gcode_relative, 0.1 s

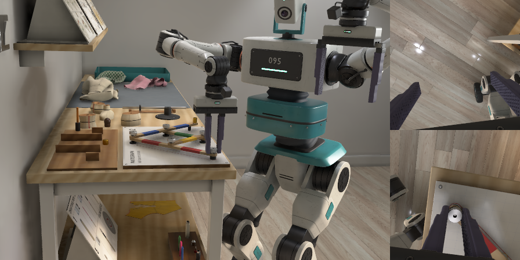R 439 -25 45, 0 0 -100, 77 -64 0, 23. L 426 370 273, 0 0 -100, 0 -100 0, 128. Base. Camera 1542 821 452, -74 -62 -24, -65 76 3

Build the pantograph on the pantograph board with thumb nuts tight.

T1 G91 G1 X0.0 Y0.0 Z0.0 A0.0 B0.0 C-11.3 S0.0
